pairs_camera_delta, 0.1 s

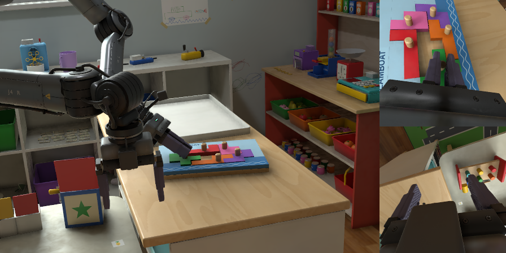R -109 136 985, 8 94 34, -99 12 -11, 94. L -12 63 1339, 82 57 1, -21 31 -93, 14. Base. Camera 522, -5 -95 -31

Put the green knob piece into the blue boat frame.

R: position x=+0 y=+0 z=+0 | L: position x=-1 y=+2 z=+2 rotation rx=+0.1 ry=+0.0 rz=+0.0 grip=+10 | base forward=+0 left=+0 turn_left=+0.0
